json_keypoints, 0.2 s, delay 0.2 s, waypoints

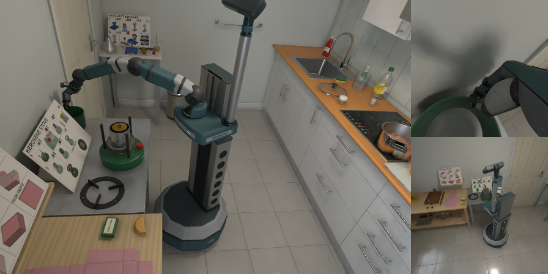R 619 -521 124, 31 28 -91, 16 -96 -25, 0, tips 15 40 124, 21 51 125, 4 54 124. Base. Camera 834 1046 1070, -51 -61 -61, -81 58 10
{"arm": {"points": [582.0, -555.3, 233.0, 617.7, -511.7, 126.5, 620.8, -530.8, 121.6], "thumb": [15.5, 40.0, 124.1], "index": [21.3, 50.8, 125.3], "middle": [4.2, 53.5, 124.3]}, "base": [0.0, 0.0, 0.000]}

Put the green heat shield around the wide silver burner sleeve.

{"arm": {"points": [582.3, -553.9, 283.2, 617.2, -510.3, 176.6, 620.4, -529.4, 171.7], "thumb": [21.6, 72.7, 106.2], "index": [18.7, 28.7, 113.6], "middle": [4.4, 43.9, 119.0]}}
